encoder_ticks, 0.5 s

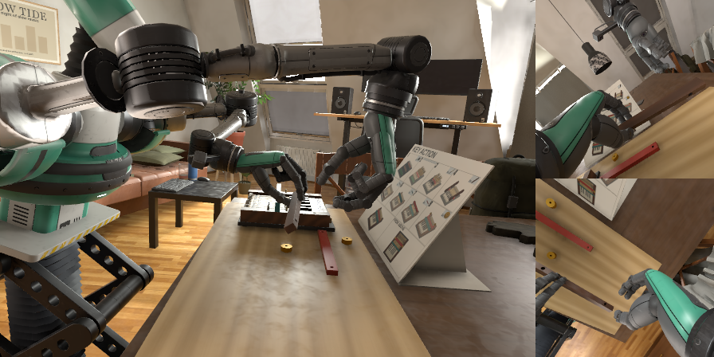R joints 118 11 -97 40 -71 108 -149, 581 -97 229, -75 1 -66, 66 0 -75, 29, tips 15 25 125, 24 68 126, 7 69 126, -10 40 66, -21 39 60. L joints 113 37 -109 136 11 -94 106, 513 40 174, 63 0 -77, -77 1 -63, 13, tips 15 -32 125, 24 -60 126, 7 -60 125, -10 -42 56, -22 -42 51. Torso joints 164. Base. Camera 545 -659 352, -12 97 -20, 99 14 5
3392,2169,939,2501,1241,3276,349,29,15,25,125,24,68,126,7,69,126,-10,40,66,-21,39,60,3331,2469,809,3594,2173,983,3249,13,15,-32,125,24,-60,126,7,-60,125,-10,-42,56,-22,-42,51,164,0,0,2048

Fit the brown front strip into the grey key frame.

3373,2144,951,2565,1254,3244,437,28,15,25,125,24,68,126,7,69,126,-10,40,65,-22,39,59,3334,2460,809,3593,2171,980,3252,0,17,-53,117,22,-49,122,5,-49,121,-11,-42,56,-21,-41,51,163,0,0,2048
